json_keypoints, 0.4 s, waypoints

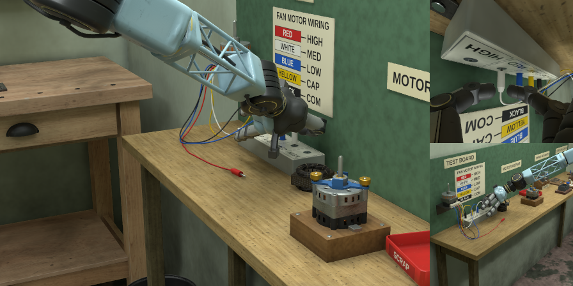R 845 -254 77, 74 40 -53, -48 88 -1, 17, tips 0 -22 158, 30 124 157, 0 19 160, -30 123 158. Camera -238 -1357 522, 59 76 -29, 78 -62 -3
{"arm": {"points": [755.9, -302.4, 140.9, 854.0, -270.1, 76.9, 836.0, -237.4, 76.7], "thumb": [0.0, -21.6, 158.1], "index": [30.3, 124.2, 156.9], "middle": [0.0, 19.1, 160.3], "ring": [-30.3, 123.3, 158.3]}}

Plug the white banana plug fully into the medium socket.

{"arm": {"points": [756.0, -302.6, 140.6, 851.8, -266.2, 76.6, 838.4, -241.7, 76.5], "thumb": [0.0, -16.6, 158.1], "index": [30.3, 124.3, 156.7], "middle": [0.0, 13.9, 160.3], "ring": [-30.3, 124.7, 156.8]}}
